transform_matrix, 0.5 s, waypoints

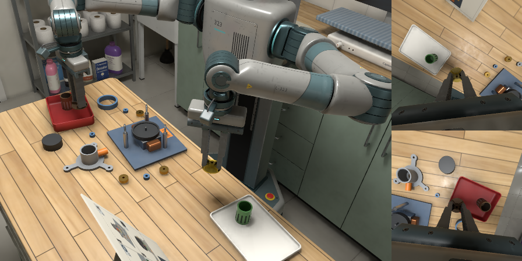R 614 -236 87, 0 1 -100, -20 -98 -1, 26. L 593 275 128, 0 0 -100, 46 -89 0, 26. Camera 1188 658 777, -63 -47 -62, -63 78 5
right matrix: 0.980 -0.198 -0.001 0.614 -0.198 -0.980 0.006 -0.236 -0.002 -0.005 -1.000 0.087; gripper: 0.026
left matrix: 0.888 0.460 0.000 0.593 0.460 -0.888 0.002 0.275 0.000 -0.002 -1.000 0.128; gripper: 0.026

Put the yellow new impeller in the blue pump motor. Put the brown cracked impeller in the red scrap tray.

right matrix: 0.954 -0.299 0.006 0.626 -0.299 -0.954 0.001 -0.276 0.005 -0.003 -1.000 0.068; gripper: 0.000
left matrix: 0.888 0.460 -0.002 0.570 0.460 -0.888 -0.003 0.138 -0.003 0.002 -1.000 0.139; gripper: 0.000
